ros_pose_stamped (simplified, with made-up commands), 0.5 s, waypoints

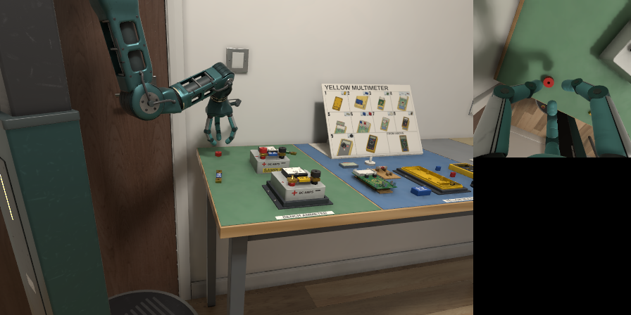R 450 4 69, 8 0 -100, -62 -78 -5, 38, tips 0 -27 152, 24 14 152, -24 14 153. Base. Camera -276 -637 352, 74 58 -34, 62 -78 3
pose: {position: {x: 0.4496, y: 0.0037, z: 0.0686}, orientation: {x: -0.944, y: 0.328, z: -0.038, w: 0.013}}
gripper: {position: 0.0382}
thumb: {thumb_x: 0.0000, thumb_y: -0.0274, thumb_z: 0.1525}
index: {index_x: 0.0236, index_y: 0.0136, index_z: 0.1524}
middle: {middle_x: -0.0239, middle_y: 0.0138, middle_z: 0.1528}
base: {forward: 0.0000, left: 0.0000, turn_left: 0.000}

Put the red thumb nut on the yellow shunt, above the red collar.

pose: {position: {x: 0.4495, y: 0.0130, z: 0.0668}, orientation: {x: -0.948, y: 0.317, z: -0.001, w: 0.001}}
gripper: {position: 0.0380}
thumb: {thumb_x: 0.0000, thumb_y: -0.0275, thumb_z: 0.1525}
index: {index_x: 0.0235, index_y: 0.0140, index_z: 0.1523}
middle: {middle_x: -0.0237, middle_y: 0.0141, middle_z: 0.1528}
